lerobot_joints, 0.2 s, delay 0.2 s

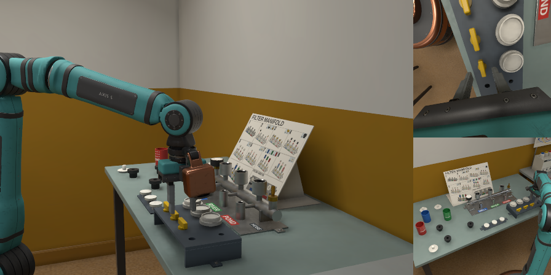R joints 34 1 104 0 75 49, 559 -336 100, 0 0 -100, 99 12 0, 44. Camera 380 -1315 439, 24 96 -16, 97 -24 0
{"j1.pos": 34.0, "j2.pos": 1.3, "j3.pos": 104.1, "j4.pos": 0.1, "j5.pos": 74.8, "j6.pos": 48.9, "grip.pos": 40}

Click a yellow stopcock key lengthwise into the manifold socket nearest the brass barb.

{"j1.pos": 34.0, "j2.pos": 2.2, "j3.pos": 106.7, "j4.pos": 0.0, "j5.pos": 71.2, "j6.pos": 48.4, "grip.pos": 27}
